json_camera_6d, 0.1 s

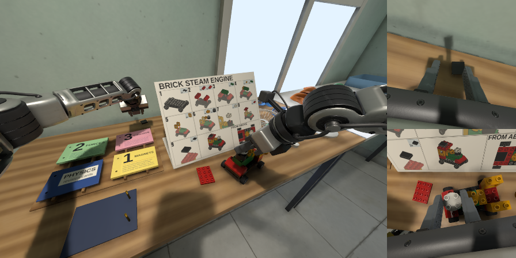R 148 53 390, -35 41 84, 80 -34 50, 31. L -284 -81 654, -27 30 91, 90 -25 35, 41. Base. Camera 1131, 0 -82 -57
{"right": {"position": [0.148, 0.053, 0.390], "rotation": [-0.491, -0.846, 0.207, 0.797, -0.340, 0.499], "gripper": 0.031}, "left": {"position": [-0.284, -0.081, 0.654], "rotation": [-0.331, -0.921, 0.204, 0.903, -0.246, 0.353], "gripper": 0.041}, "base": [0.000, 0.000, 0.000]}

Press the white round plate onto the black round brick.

{"right": {"position": [0.148, 0.054, 0.391], "rotation": [-0.491, -0.846, 0.207, 0.797, -0.340, 0.498], "gripper": 0.020}, "left": {"position": [-0.284, -0.081, 0.654], "rotation": [-0.331, -0.921, 0.204, 0.903, -0.246, 0.353], "gripper": 0.041}, "base": [0.000, 0.000, 0.000]}
